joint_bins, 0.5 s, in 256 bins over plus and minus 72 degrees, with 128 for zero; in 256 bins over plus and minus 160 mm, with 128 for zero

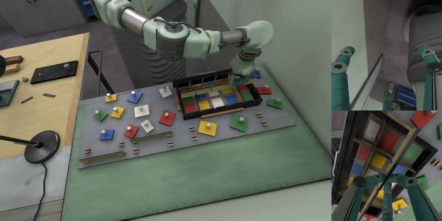R joints 87 9 -97 67 -120 100 -112, 574 -27 109, -3 -1 -100, 75 -66 -2, 0, tips 0 -11 146, 6 5 144, -4 5 146. L joints 159 12 -131 131 -60 85 -40, 264 159 353, -12 39 -92, 4 -92 -39, 142, tips 0 82 147, 71 -41 147, -71 -41 147. Torso joints 384. Base. Camera 690 -552 679, -41 33 -85, 75 65 -11

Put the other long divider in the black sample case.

126 127 127 125 128 127 127 52 128 128 128 128 128 128 128 128 128 128 128 128 128 128 128 128 255 128 128 128 128 128 128 128 128 128 128 128 128 128
